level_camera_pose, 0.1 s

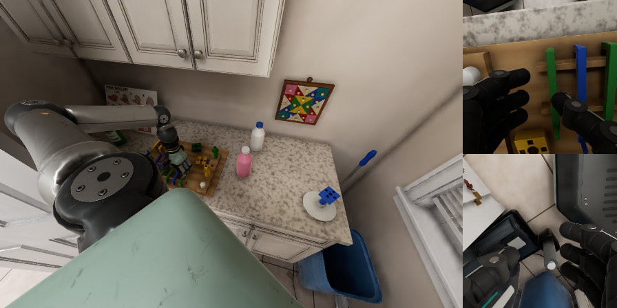R 239 1107 -303, -1 100 -1, -71 0 70, 40, tips 0 -30 145, 23 28 146, 0 28 146, -23 28 146. L -251 639 456, 3 100 -8, -90 6 43, 21, tips 0 21 145, 23 -18 146, 0 -18 146, -23 -19 147. Base. Head 45 48. Camera 1666, 0 74 67, 100 0 0
R560777174499600499429500570040t500500500i500500500m500500500r500500500 L437660364503600492410506543021t500500500i500500500m500500500r500500500 B500500500 E500500

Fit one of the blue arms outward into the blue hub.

L427662367503599490404506529022
